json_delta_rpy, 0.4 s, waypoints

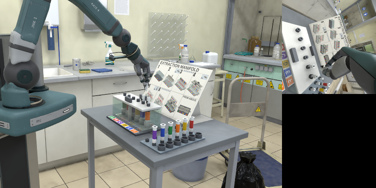R 330 436 216, 34 -4 -94, 11 99 0, 2, tips 16 34 124, 17 56 126, 6 45 65. Base. Camera 827 -632 464, -43 87 -25, 89 45 3

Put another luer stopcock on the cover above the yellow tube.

{"arm": {"position": {"x": -51.3, "y": 21.2, "z": -34.0}, "rotation": {"roll": 0.5, "pitch": 0.0, "yaw": 5.8}, "grip": 0.00, "thumb": {"thumb_x": 0.5, "thumb_y": 9.4, "thumb_z": -3.0}, "index": {"index_x": 1.6, "index_y": -10.5, "index_z": -3.7}, "middle": {"middle_x": 0.0, "middle_y": 0.5, "middle_z": -1.9}}, "base": {"forward": -0.1, "left": 0.0, "turn_left": 0.0}}
